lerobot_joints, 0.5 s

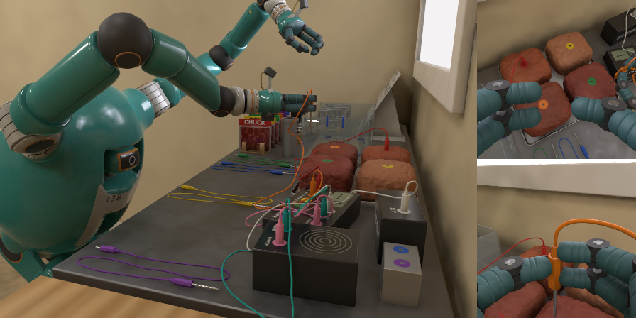R joints 150 41 -111 107 9 -54 -148, 633 129 226, 85 53 -5, 53 -85 5, 3, tips 0 -12 129, 12 8 131, -12 9 131. L joints 145 92 -75 89 -72 75 -83, 598 289 349, 66 -35 -67, -47 -88 0, 22, tips 0 20 130, 12 -19 131, -12 -20 131. Torso joints 352. Base. Camera 804 -859 346, -34 90 -26, 94 35 -1
{"right_j1.pos": 150.4, "right_j2.pos": 41.0, "right_j3.pos": -111.5, "right_j4.pos": 106.5, "right_j5.pos": 9.1, "right_j6.pos": -53.6, "right_j7.pos": -148.4, "right_grip.pos": 3, "right_thumb_x.pos": 0.0, "right_thumb_y.pos": -11.8, "right_thumb_z.pos": 128.9, "right_index_x.pos": 11.5, "right_index_y.pos": 8.2, "right_index_z.pos": 130.8, "right_middle_x.pos": -11.5, "right_middle_y.pos": 8.8, "right_middle_z.pos": 130.6, "left_j1.pos": 144.9, "left_j2.pos": 91.8, "left_j3.pos": -74.7, "left_j4.pos": 88.7, "left_j5.pos": -71.9, "left_j6.pos": 75.3, "left_j7.pos": -83.2, "left_grip.pos": 18, "left_thumb_x.pos": 0.0, "left_thumb_y.pos": 20.1, "left_thumb_z.pos": 129.6, "left_index_x.pos": 11.5, "left_index_y.pos": -19.2, "left_index_z.pos": 130.5, "left_middle_x.pos": -11.5, "left_middle_y.pos": -19.6, "left_middle_z.pos": 130.9, "t1.pos": 352.5, "forward.pos": 0.0, "left.pos": 0.0, "turn_left.pos": 0.0}

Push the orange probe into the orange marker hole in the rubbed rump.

{"right_j1.pos": 150.4, "right_j2.pos": 41.2, "right_j3.pos": -111.5, "right_j4.pos": 106.7, "right_j5.pos": 9.0, "right_j6.pos": -53.6, "right_j7.pos": -148.4, "right_grip.pos": 0, "right_thumb_x.pos": 0.0, "right_thumb_y.pos": 7.9, "right_thumb_z.pos": 114.7, "right_index_x.pos": 11.5, "right_index_y.pos": -8.7, "right_index_z.pos": 119.4, "right_middle_x.pos": -11.5, "right_middle_y.pos": -9.2, "right_middle_z.pos": 119.3, "left_j1.pos": 145.0, "left_j2.pos": 91.7, "left_j3.pos": -74.7, "left_j4.pos": 88.7, "left_j5.pos": -72.0, "left_j6.pos": 75.3, "left_j7.pos": -83.0, "left_grip.pos": 17, "left_thumb_x.pos": 0.0, "left_thumb_y.pos": 20.6, "left_thumb_z.pos": 129.4, "left_index_x.pos": 11.5, "left_index_y.pos": -19.9, "left_index_z.pos": 130.7, "left_middle_x.pos": -11.5, "left_middle_y.pos": -19.2, "left_middle_z.pos": 130.3, "t1.pos": 352.5, "forward.pos": -2.3, "left.pos": 75.9, "turn_left.pos": 0.2}
